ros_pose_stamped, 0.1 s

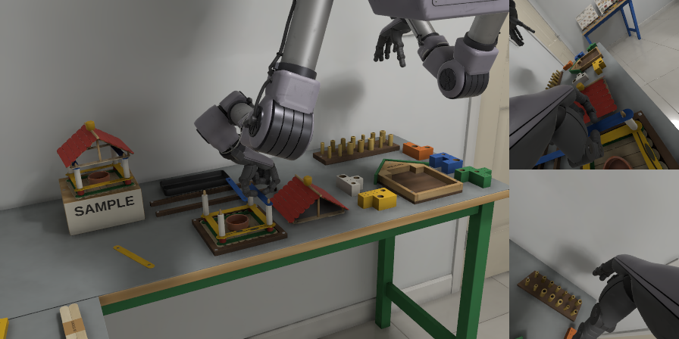R 511 -259 317, 0 0 -100, 100 0 0, 96, tips 15 -12 123, 26 105 124, 5 106 125, -16 106 122, -40 102 103. L 277 279 83, 0 0 -100, -18 98 0, 5, tips 16 -31 108, 22 -56 110, 5 -44 65, -12 -42 58, -28 -39 53. Base. Camera -826 727 628, 86 -34 -37, -39 -92 -5
right_pose: {position: {x: 0.5111, y: -0.2587, z: 0.3171}, orientation: {x: -0.707, y: -0.707, z: 0.000, w: 0.000}}
right_gripper: {position: 0.0960}
right_thumb: {thumb_x: 0.0150, thumb_y: -0.0120, thumb_z: 0.1231}
right_index: {index_x: 0.0259, index_y: 0.1054, index_z: 0.1244}
right_middle: {middle_x: 0.0050, middle_y: 0.1063, middle_z: 0.1253}
right_ring: {ring_x: -0.0161, ring_y: 0.1062, ring_z: 0.1217}
right_little: {little_x: -0.0397, little_y: 0.1020, little_z: 0.1032}
left_pose: {position: {x: 0.2768, y: 0.2791, z: 0.0831}, orientation: {x: -0.090, y: 0.996, z: 0.001, w: 0.001}}
left_gripper: {position: 0.0045}
left_thumb: {thumb_x: 0.0155, thumb_y: -0.0309, thumb_z: 0.1085}
left_index: {index_x: 0.0217, index_y: -0.0563, index_z: 0.1095}
left_middle: {middle_x: 0.0050, middle_y: -0.0444, middle_z: 0.0645}
left_ring: {ring_x: -0.0116, ring_y: -0.0416, ring_z: 0.0579}
left_little: {little_x: -0.0275, little_y: -0.0392, little_z: 0.0527}
base: {forward: 0.0000, left: 0.0000, turn_left: 0.000}

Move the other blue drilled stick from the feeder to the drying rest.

right_pose: {position: {x: 0.5111, y: -0.2589, z: 0.3171}, orientation: {x: -0.707, y: -0.707, z: 0.000, w: 0.000}}
left_pose: {position: {x: 0.2768, y: 0.2791, z: 0.0911}, orientation: {x: -0.090, y: 0.996, z: 0.001, w: 0.001}}
left_gripper: {position: 0.0000}
left_thumb: {thumb_x: 0.0165, thumb_y: -0.0355, thumb_z: 0.1063}
left_index: {index_x: 0.0217, index_y: -0.0518, index_z: 0.1075}
left_middle: {middle_x: 0.0050, middle_y: -0.0446, middle_z: 0.0642}
left_ring: {ring_x: -0.0115, ring_y: -0.0418, ring_z: 0.0577}
left_little: {little_x: -0.0273, little_y: -0.0394, little_z: 0.0525}
base: {forward: 0.0000, left: 0.0001, turn_left: 0.000}
